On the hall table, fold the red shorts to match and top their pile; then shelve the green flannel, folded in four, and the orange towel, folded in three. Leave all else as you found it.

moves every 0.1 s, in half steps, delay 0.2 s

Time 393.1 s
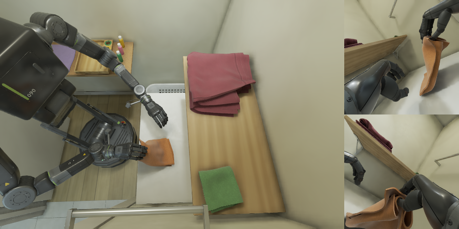C567 R473700288586551498551414499005t515533625i521552626m504553626r487547622l472549610e358678242 L490718327544568441459573554034t515478624i521429625m504429625r487428622l472427609e408692425

R515432502499510498500e524486498 L489492513497494497500
R511430501499510498500e524484496 L491492513497492497500
R507434502499510496500e522486496 L490494511498492499500
R502432501499510496500 L492494508498494499500
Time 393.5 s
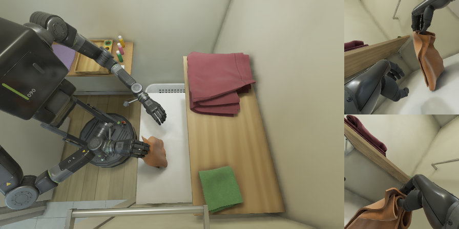C567 R477687288586550492550414496005t515533625i521552626m504553626r487547622l472549610e362677242 L488716331548566442458575551034t515478624i521429625m504429625r487428622l472427609e402694426

R500432500499510496500 L493492506
R498430501499510496500 L493494504
R498430499498510494500 L493494506500498500500
R498432499498510494500e520486499 L493496506
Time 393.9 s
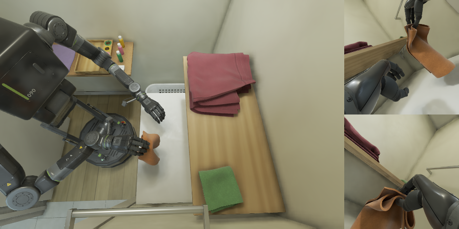C567 R478674288586549486548413493005t515533625i521552626m504553626r487547622l472549610e366674242 L487715333551564443457576548034t515478624i521429625m504429625r487428622l472427609e398695426

R497436497499508496500e522484496 L495494505500498500500
R497456497499506496500e514488496
hold
L498498499
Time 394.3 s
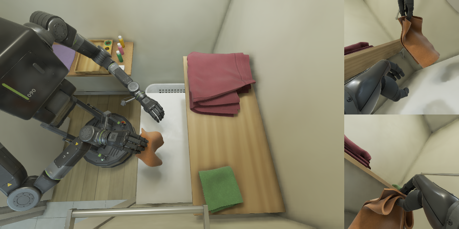C567 R478661288587546481545411491005t515533625i521552626m504553626r487547622l472549610e370672242 L486714334552565444457576548034t515478624i521429625m504429625r487428622l472427609e398694429

hold
hold
hold
hold
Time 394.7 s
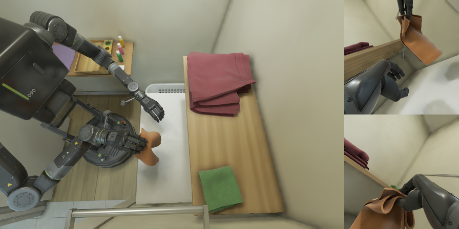C567 R478660288587545480544411491005t515533625i521552626m504553626r487547622l472549610e371671242 L486714334552565444456576548034t515478624i521429625m504429625r487428622l472427609e398694429

hold
R498498501
hold
hold
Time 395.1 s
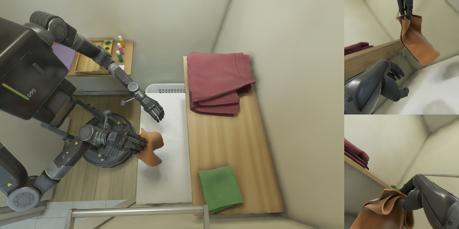C567 R478660288587545480544411491005t515533625i521552626m504553626r487547622l472549610e371671242 L486714334552565444456576548034t515478624i521429625m504429625r487428622l472427609e398694429

hold
hold
hold
hold
